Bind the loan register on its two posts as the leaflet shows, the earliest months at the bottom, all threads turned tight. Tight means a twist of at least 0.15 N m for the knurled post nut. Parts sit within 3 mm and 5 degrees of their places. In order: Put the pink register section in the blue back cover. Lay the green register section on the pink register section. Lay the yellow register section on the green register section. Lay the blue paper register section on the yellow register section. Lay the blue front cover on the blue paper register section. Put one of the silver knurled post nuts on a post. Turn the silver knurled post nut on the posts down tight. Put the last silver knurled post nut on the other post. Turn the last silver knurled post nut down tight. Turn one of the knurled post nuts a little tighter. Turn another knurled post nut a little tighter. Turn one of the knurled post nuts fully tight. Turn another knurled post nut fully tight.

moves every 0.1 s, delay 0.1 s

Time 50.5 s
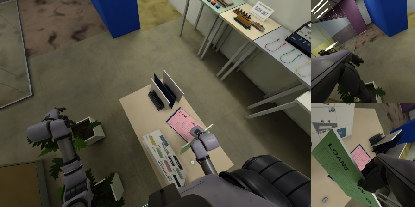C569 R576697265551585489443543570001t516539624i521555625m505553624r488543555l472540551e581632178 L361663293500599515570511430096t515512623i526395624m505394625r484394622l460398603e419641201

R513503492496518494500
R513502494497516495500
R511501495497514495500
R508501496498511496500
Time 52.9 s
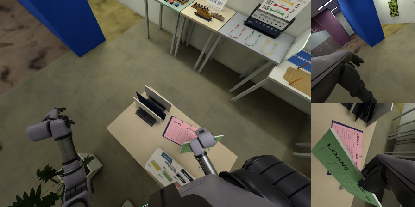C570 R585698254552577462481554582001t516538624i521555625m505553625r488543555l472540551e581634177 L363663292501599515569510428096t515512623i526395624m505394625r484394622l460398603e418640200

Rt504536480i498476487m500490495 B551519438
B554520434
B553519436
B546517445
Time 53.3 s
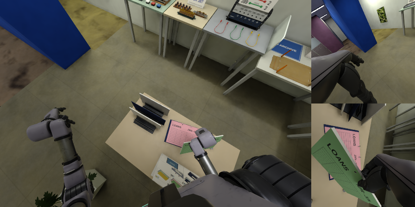C569 R584699258551577462481553582001t515538624i521554625m505554625r488543555l472540551e580635181 L362664297500599515569511428096t515512623i526395624m505394625r484394622l460398603e417641204

B535513458
R501499499499500499500 B519508476
B508505488
B510509483
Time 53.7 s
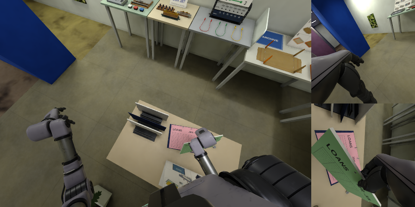C568 R583697261552577462480554582001t515538624i521554625m505554625r488543555l472540551e580633182 L360661296500599515570510429096t515512623i526395624m505394625r484394622l460398603e417639204

B522518467
B535528449
B543534439
B545536435
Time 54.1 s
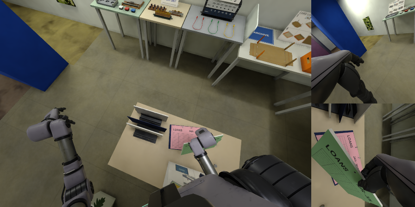C569 R582699258551577461483554582001t515538624i521554625m505554625r488543555l472540551e573635180 L360663301501599515567511427096t515512623i526395624m505394625r484394622l460398603e412641211

B545535436
B538530446
B528522460
B514511479
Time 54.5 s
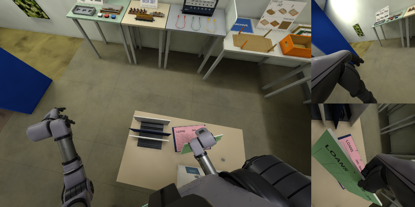C569 R584700257552577462481554582001t515538624i521554625m505554625r488543555l472540551e580636179 L361664295500599515569511428096t515512623i526395624m505394625r484394622l460398603e418642202

hold
hold
hold
hold
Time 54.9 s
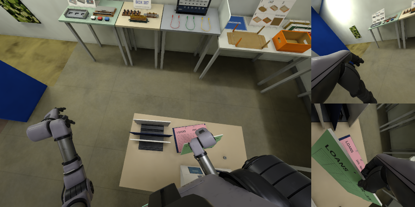C569 R586699256553576462480554582001t515538624i521554625m505554625r488543555l472540551e583635178 L363664290500599515570510429096t515512623i526395624m505394625r484394622l460398603e420641199

hold
hold
R500504501500501499500
R500509501500502498500
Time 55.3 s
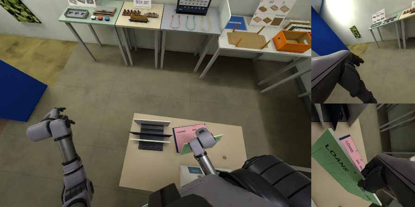C569 R586699256553576462480554582001t515538624i521554625m505554625r488543555l472540551e583635178 L363664291500599515570511429096t515512623i526395624m505394625r484394622l460398603e420641199

R500517502500503497500
R500521502500504496500i498476487m500491496
R500522502500504497500
R500517502500503498500
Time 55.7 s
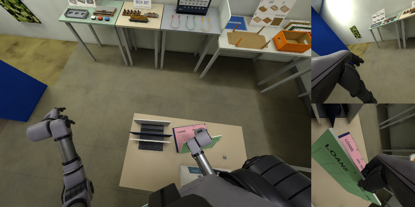C569 R586707257554574460487554583001t515538624i521554625m505554625r488543555l472540551e580638181 L363664291500599515570511429096t515512623i526395624m505394625r484394622l460398603e420641199

R500511501
R500506501
R499504504499500500500
R499505509497500499500
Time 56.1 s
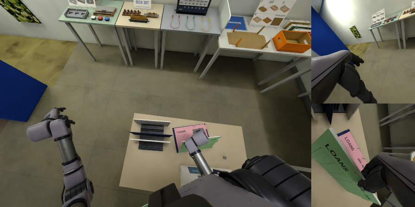C569 R586711257554574459489554583001t515538624i521554625m505554625r488543555l472540551e580639182 L363664291500599515570511429096t515512623i526395624m505394625r484394622l460398603e420641199

R497509518493499499500
R496512525490499499500
R496516529488499499500
R496519529487499500500
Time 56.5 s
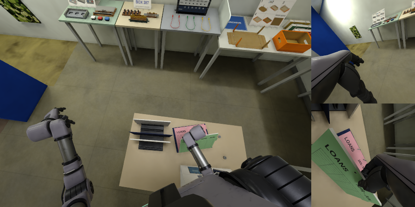C569 R585715263555569454489561578001t515538624i521554625m505554625r488543555l472540551e579644192 L363664291500599515570511429096t515512623i526395624m505394625r484394622l460398603e420641199

R496523528486499500500
R497524526487499500500
R497526524487499499500
R497527522488499500500t505535481i498475486m500489494
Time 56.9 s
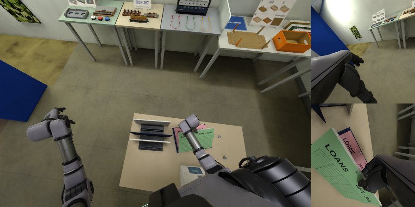C569 R584725275557557441488577563001t514539624i521555625m505555626r488543555l472540551e574652219 L363664291500599515570511429096t515512623i526395624m505394625r484394622l460398603e420641199

R496525519489499500500
R498522515491499500500
R498517511494499500500
R499512507496500501500
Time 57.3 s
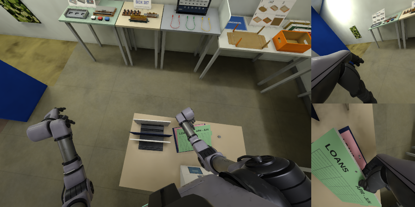C569 R583734282558547433489585551001t514539624i521555625m505555626r488543555l472540551e569652233 L363664291500599515570511429096t515512623i526395624m505394625r484394622l460398603e420641199

R499506503498500501500
hold
hold
hold
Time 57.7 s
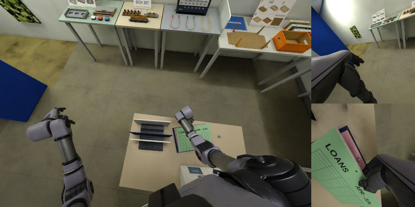C569 R583737283558545432488587547001t514540624i521555625m505555626r488543555l472540551e567652239 L363664291500599515570511429096t515512623i526395624m505394625r484394622l460398603e420641199

hold
hold
R501500499t506534482m500487494
hold
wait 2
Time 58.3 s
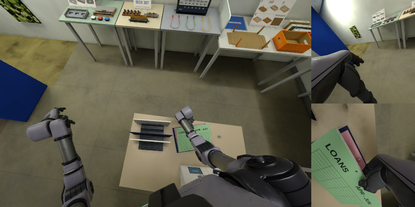C569 R583737283558545432488587548001t514540624i521555625m505555626r488543555l472540551e568652238 L363664291500599515570511429096t515512623i526395624m505394625r484394622l460398603e420641199

R500502501501500502500
R500504502502499504500
R500506502503498505500
R499507502504498506500
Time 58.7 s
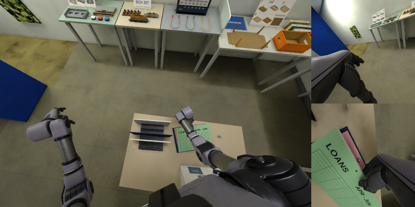C569 R583739284557549434484585550001t514540624i521555625m505556626r488543555l472540551e569652238 L363664291500599515570511429096t515512623i526395624m505394625r484394622l460398603e420641199

R499508502505499507500
R500508502505499507500t507533483m500486493
R500508503505499507500
R500509503504498507500
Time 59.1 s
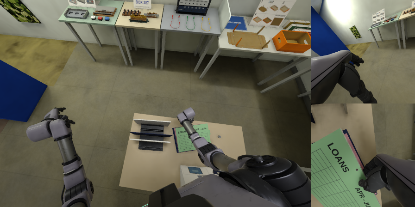C569 R582742285553557438476581554001t514541623i521556625m505556627r488543555l472540551e571652236 L363664291500599515570511429096t515512623i526395624m505394625r484394622l460398603e420641199

R500509502504499507500
R500508502505499507500
R500505501504499505500
R500504501503499504500t507531484m500484492
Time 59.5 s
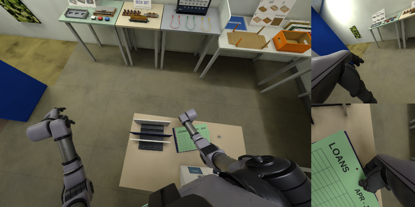C569 R582746286550564442469576557002t514541623i521557626m505557627r488543555l472540551e573652235 L363664291500599515570511429096t515512623i526395624m505394625r484394622l460398603e420641199

R500502501502500503500
R500501500
hold
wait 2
R500501500
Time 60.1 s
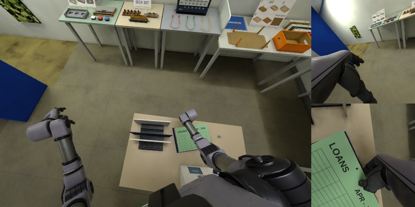C569 R582746286549565442468575558002t515540623i521557625m505556627r488543555l472540551e574652235 L363664291500599515570511429096t515512623i526395624m505394625r484394622l460398603e420641199

R500501500502501502500
Rm500484490
R500502500501501502500
hold
R500503500500500502500
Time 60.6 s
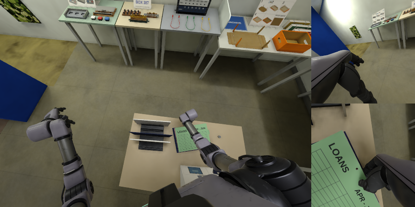C569 R582747286548565441469576557002t514540623i521557625m505556627r488543555l472540551e573652236 L363664291500599515570511429096t515512623i526395624m505394625r484394622l460398603e420641199

R500505500500500502500
R500506500499500501500
R500506500499500501500
R500506500499500502500
